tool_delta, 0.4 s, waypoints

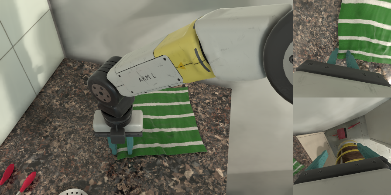R 574 414 352, 0 100 0, 93 0 -37, 110. L -61 610 342, 0 100 0, 100 0 1, 30. Camera 1537, 1 76 65, 100 -1 0

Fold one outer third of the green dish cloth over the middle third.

R500500500500500500500 L500500505500500500490
